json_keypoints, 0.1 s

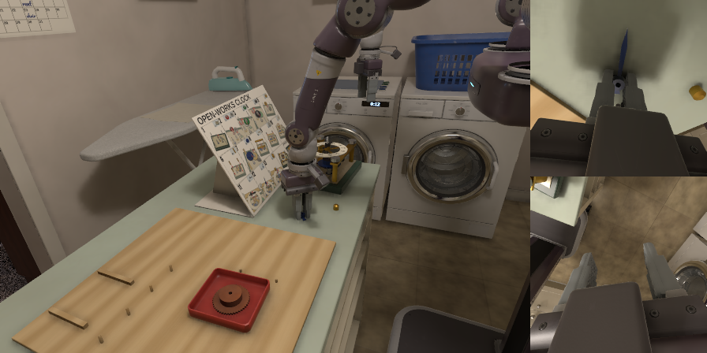R 432 -304 212, 0 0 -100, 60 -80 0, 60. L 478 188 14, 1 0 -100, -74 -67 -1, 15. Base. Camera 208 851 478, 44 -78 -44, -88 -46 -6
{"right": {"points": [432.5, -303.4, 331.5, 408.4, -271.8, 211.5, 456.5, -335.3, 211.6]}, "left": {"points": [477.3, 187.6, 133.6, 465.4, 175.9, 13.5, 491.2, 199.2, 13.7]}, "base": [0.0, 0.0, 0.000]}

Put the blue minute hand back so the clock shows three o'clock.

{"right": {"points": [432.4, -303.4, 331.6, 408.3, -271.7, 211.6, 456.4, -335.2, 211.6]}, "left": {"points": [477.7, 186.6, 147.6, 471.2, 179.9, 27.6, 485.9, 193.4, 27.7]}, "base": [0.0, -0.1, 0.000]}
